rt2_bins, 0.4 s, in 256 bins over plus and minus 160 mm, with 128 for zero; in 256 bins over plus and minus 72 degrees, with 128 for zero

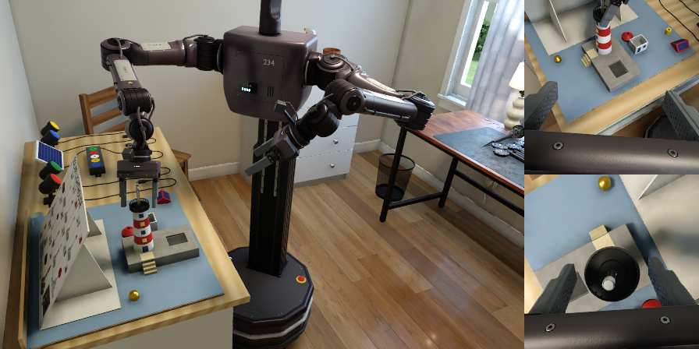R 589 -177 204, 37 15 -91, 37 -93 0, 75. L 491 129 364, 17 -75 -63, -98 -19 -4, 110. Base. Camera 1403 462 879, -82 -28 -50, -35 94 5

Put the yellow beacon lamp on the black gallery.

0 124 125 142 128 128 128 82 128 128 128 128 128 128 0 128 128 128
